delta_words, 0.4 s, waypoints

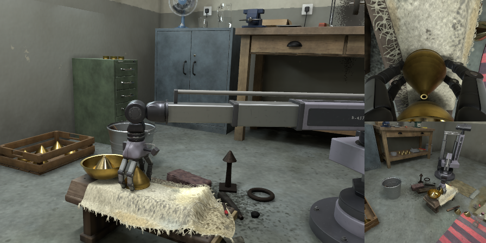R -146 431 989, 0 100 0, -47 0 -88, 80, tips 19 -49 147, 18 47 147, -18 45 147, -18 -48 147. Camera 662, 1 21 98, 100 -3 0

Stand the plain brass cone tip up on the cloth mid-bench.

R right 0 open 7t500492500i500510500m500511500r500491500
